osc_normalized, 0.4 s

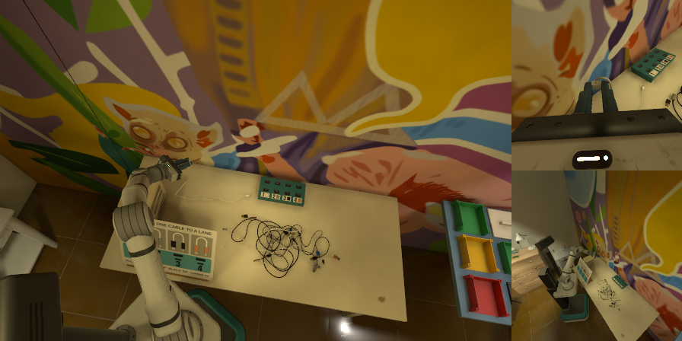R 566 444 1017, 89 -16 -42, -18 -98 0, 14. Base. Camera 173 -166 2194, 41 26 -87, 62 -78 6

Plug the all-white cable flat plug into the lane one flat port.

[0.298, -0.132, -0.661, 0.010, 0.033, -0.069, 0.99, 0.000, 0.000, 0.000]
